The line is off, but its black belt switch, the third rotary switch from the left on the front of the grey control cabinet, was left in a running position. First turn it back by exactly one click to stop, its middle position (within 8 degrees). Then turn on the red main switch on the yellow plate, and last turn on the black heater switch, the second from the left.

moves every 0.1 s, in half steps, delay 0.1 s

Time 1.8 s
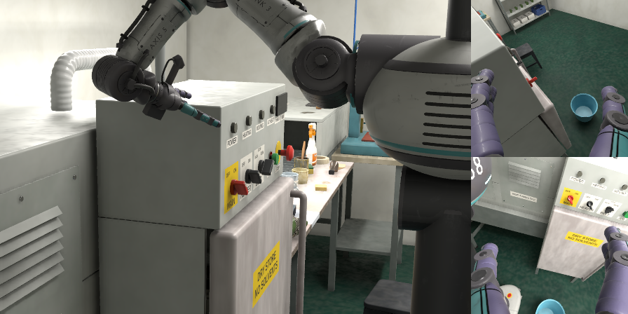C512 R612528522408534520510472595084t500450596i508549597m492549597e679503466 L485538531568536564556530423083t500550596i508451597m492451597e492483517

hold
R500504500 L500504500
R500514500e500514500 L500514500e500514500
R500528500e500530500 L500528500e502530500
R500540500e500540500 L500540500e500540500
R500548500e500544502 L500548500e496546499
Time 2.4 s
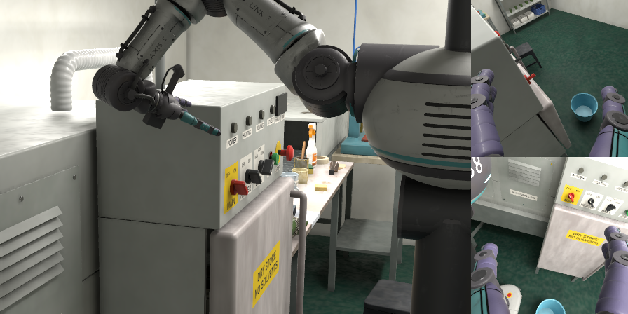C512 R612533522408534520510472595084t500450596i508549597m492549597e679506466 L485543531568536564556530423083t500550596i508451597m492451597e492486517

R500552500e502546502 L500552500e496548499
R500546500e500544500 L500546500e498544500
R500538500e500540498 L500538500e500540500
R500538498e500540498 L500538498e500538500
R500538498e500538500 L500538498e500538500
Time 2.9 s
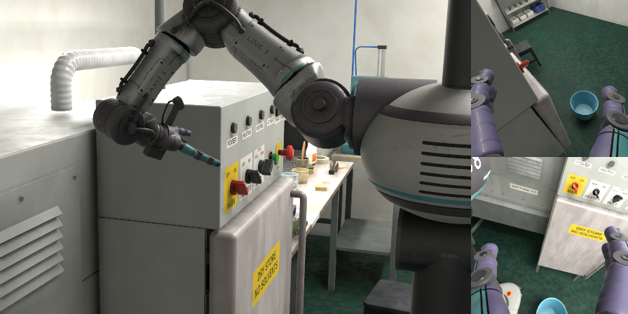C512 R612546522408534520510472595084t500450596i508549597m492549597e679518466 L485555531568536564556530423083t500550596i508451597m492451597e491498517

R500538500e500538500 L500538500e500538500
R500538500e500538500 L500538500e500540500
R500540500e500540500 L500538500e500540500
R500538500e500540500 L500538500e500540500
R500534500e500538500 L500534500e502538500
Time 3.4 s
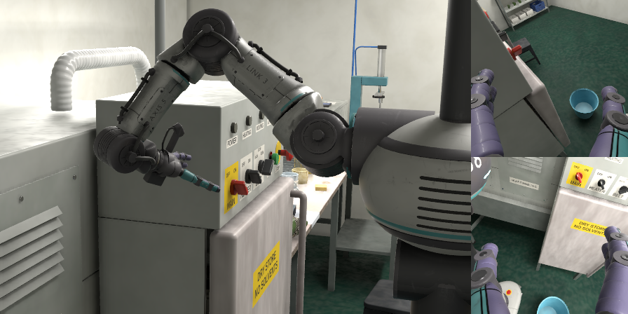C512 R612557522408534520510472595084t500450596i508549597m492549597e679529466 L485566531568536564556530423083t500550596i508451597m492451597e491509517

R500524500e498534498 L500524500e506532501
R500510500 L500512500
hold
hold
hold
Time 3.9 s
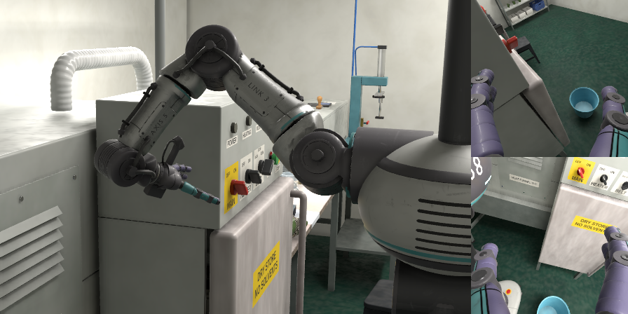C512 R612561522408534520510472595084t500450596i508549597m492549597e679536466 L485571531568536564556530423083t500550596i508451597m492451597e492515517

hold
L513522497499504494500t500499500i500502500m500502500
L528546496497506487500t500495500i500505500m500505500
L542566495496510481500t500492500i500508500m500508500
L555580493495514476500t500490500i500509500m500509500
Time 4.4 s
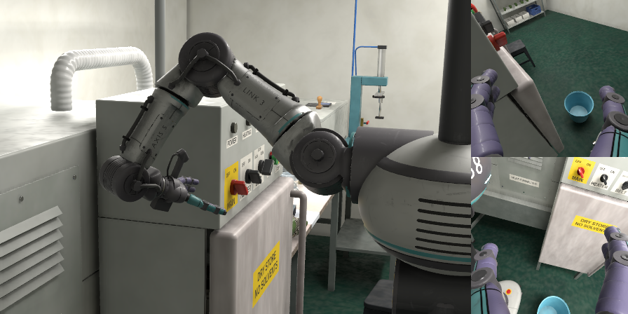C512 R612561522408534520510472595084t500450596i508549597m492549597e679536466 L489578531573532561555526421081t500547596i508455597m492455597e490518517

L562586497492514478500t500490500i500510500m500510500e471566512
L566584499492514482500t500492500i500511500m500511500e477568513
R500500500 L569580504488516487500t500493500i500511500m500511500
L571574511486518491500t500494500i500511500m500511500
L576568518480518498500t500494500i500511500m500511500
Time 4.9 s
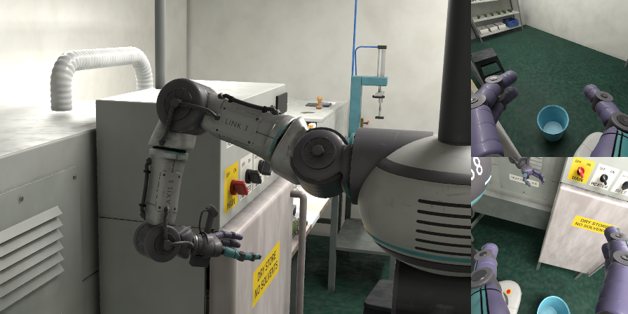C512 R612561522408534520510472595084t500450596i508549597m492549597e679536466 L507600531585522547547509412052t500534596i508470597m492470597e482535518

L577558522479516504500t500494500i500510500m500510500
L574544528480514510500t500493500i500505500m500505500
L571532533478514516500t500492500i500504500m500504500
L564516536479510522500t500496500
L555504538484504527500t500495500
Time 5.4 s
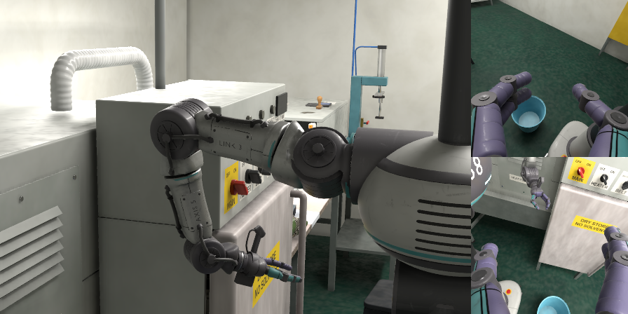C512 R612561522408534520510472595084t500450596i508549597m492549597e679536466 L528613539588536529534494406032t500524597i508481597m492481597e479544518

L548494545487500532500t500496499i500504499m500504499
L541486549489498534500t500489497i500508498m500508498
L530480553493494535500t500498500i500499500m500499500
L521474557496488536500
L518472559499486535500i500496501m500496501
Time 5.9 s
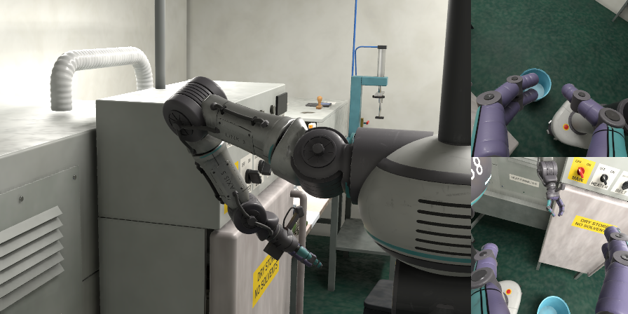C512 R612561522408534520510472595084t500450596i508549597m492549597e679536466 L538611551575562525537494407018t500516595i508486596m492486596e484536523

L516472561503484533500
L510472561506480532500e503504505
L504472558508478530500e506506509
L503472556508476528500e513502517
L501472555509474526500e522492523
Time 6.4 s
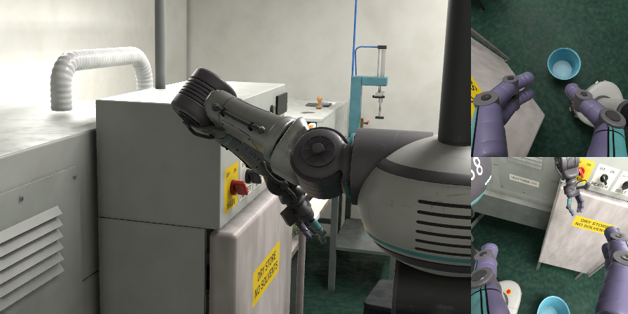C512 R611561522408534520510472595084t500450596i508549597m492549597e679536466 L541603569544581539553512416025t500519596i508482597m492482597e487533526

L499474553511472525500e531484527
L499476551512472523500e539480529
L502476549512472521500
L502478547514472519500
L503480546516472520500
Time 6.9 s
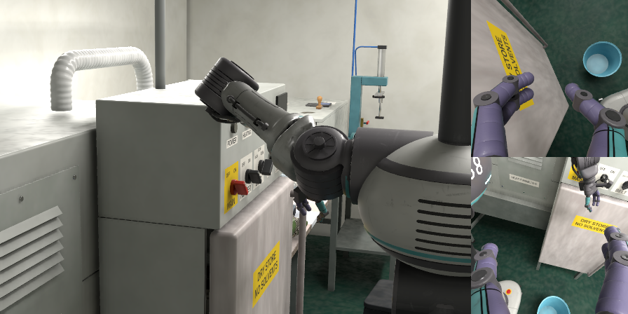C512 R612561522408534520510472595084t500450596i508549597m492549597e679536466 L541596583513583555568533435025t500519596i508482597m492482597e496529533

L501482543517470518500
L502484541517470516500
L502484541517472516500
L500484539517472516500
L501486535517470516500
